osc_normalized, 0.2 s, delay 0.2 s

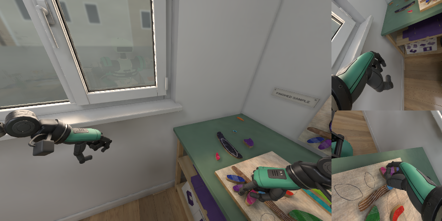R 364 -319 840, -9 -14 -99, 51 84 -17, 0, tips 33 78 95, 29 110 121, 5 40 64, -10 37 59, -22 37 55. L 437 270 945, -1 0 -100, -77 64 1, 17, tips 17 -25 106, 17 -69 108, 6 -43 74, -10 -40 66, -21 -39 60. Base. Camera 167 3 1289, 88 4 -48, 4 -100 -1

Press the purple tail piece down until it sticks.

[-0.010, -0.007, 0.028, 0.000, 0.000, 0.000, 1.00, 0.000, 0.000, 0.000, 0.000, 0.000, 0.000, 0.000, 0.000, 0.000, 0.000, 0.000, 0.000, 0.000, 0.000, 0.000, 0.000, 0.000, 0.000, 0.000, 0.000, 0.000, 0.65, 0.000, 0.000, 0.000, 0.000, 0.000, 0.000, 0.000, 0.000, 0.000, 0.000, 0.000, 0.000, 0.000, 0.000, 0.000, 0.000, 0.000, 0.000]
